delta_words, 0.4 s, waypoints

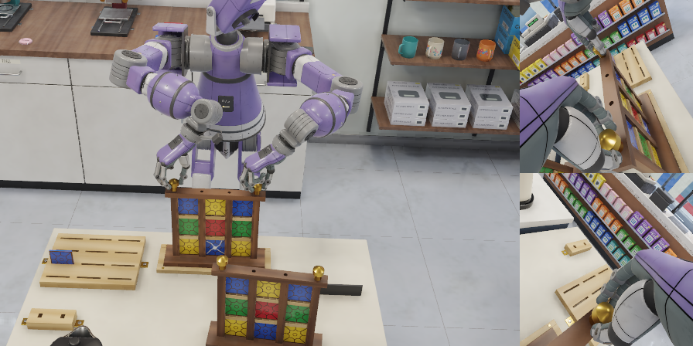R -190 1072 1444, 0 100 0, -90 0 -43, 22, tips 15 27 125, 24 65 125, 6 64 126, -10 40 66. L 41 1072 1442, 0 100 0, 98 0 20, 22, tips 15 -27 125, 24 -65 126, 7 -65 126, -10 -40 65. Base. Camera 1367, 3 58 81, 100 -5 0

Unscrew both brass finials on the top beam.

R right 0 ccw 31 close 17t502520493i499493497m499493495r500500497 L right 0 ccw 31 tipright 1 close 17t503480493i499506497m499507495r500500497 B500500500
